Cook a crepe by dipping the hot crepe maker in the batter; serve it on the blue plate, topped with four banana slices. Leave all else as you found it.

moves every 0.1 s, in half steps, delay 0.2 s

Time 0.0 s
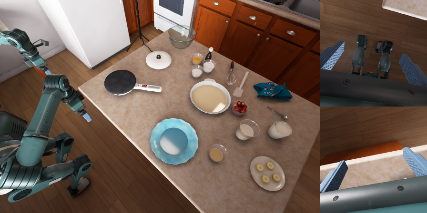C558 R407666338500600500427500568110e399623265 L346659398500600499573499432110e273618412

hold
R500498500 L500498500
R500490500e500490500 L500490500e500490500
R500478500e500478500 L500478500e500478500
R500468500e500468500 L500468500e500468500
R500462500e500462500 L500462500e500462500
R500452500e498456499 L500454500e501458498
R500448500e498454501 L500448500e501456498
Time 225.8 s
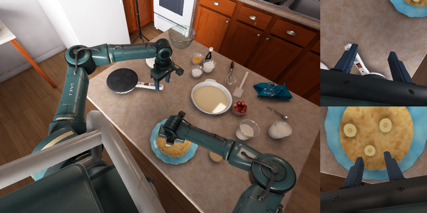C558 R515683311504599513596500471040e567606260 L502655373500600499429499429060e430597353

R623498464500552500505e561492425
R629502464501556498500e555498424
R629502464498556499500e550496420
R628504463498556499500
R628502463500556500500
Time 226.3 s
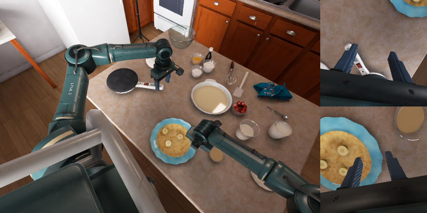C558 R545680303509599509573500431045e582601242 L502655373500600499429499429060e430597353

R628502463500556500500
R628502461500556500500e523504436
R628502463498556499500e516502446
R628500463498556499500e512504454
R628500463500556500500e510508463
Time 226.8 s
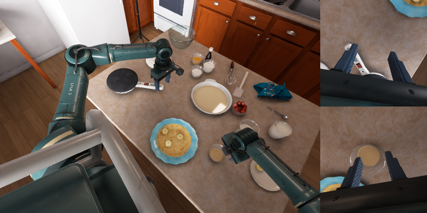C558 R579681293511599504529500404045e591602223 L502655373500600499429499429060e430597353

R628502463501554498500e507508473
R616502467501552498500
R601502471500546500500
R574502480500532500500
R547500487499520498500
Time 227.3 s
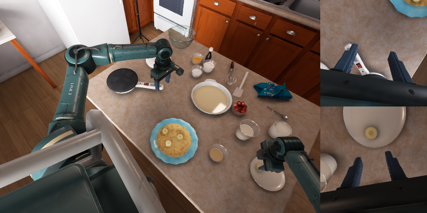C558 R612681283512599498480500402045e593604213 L502655373500600499429499429060e430597353

R520500495
R505500497500502500500
R500500500
hold
R499502502
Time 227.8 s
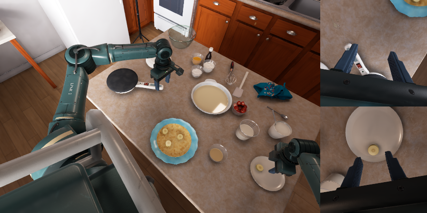C558 R621681280511599496467500406045e594606213 L502655373500600499429499429060e430597353

R498510499
R498524499
R498542499
R499558502e498520514
R499562502
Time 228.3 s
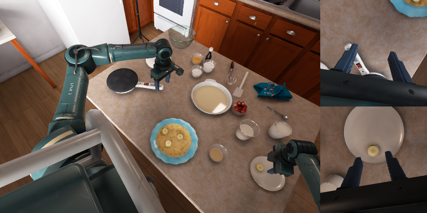C558 R620685280511599496467500405045e594607213 L502655373500600499429499429060e430597353

R500556500
R500548500
R500540500
R500528500
R500518500
